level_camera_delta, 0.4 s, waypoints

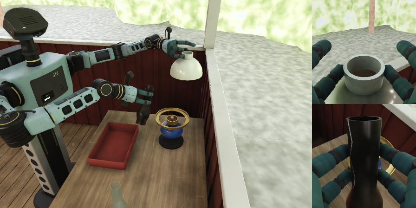R -45 484 794, 73 48 49, 63 -21 -74, 28, tips 19 -22 130, 19 23 131, -19 23 131, -19 -22 131. L 144 322 948, 74 0 -68, -68 0 -74, 78, tips 19 47 131, 19 -47 131, -19 -32 132, -19 32 132. Base. Camera 1600, 0 55 84, 100 0 0

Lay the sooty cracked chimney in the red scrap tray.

R416553492455485534486t500513496i500481492m500481493r500519493 L500499500500500500499t500500500i500500500m500511498r500489498 B500500500
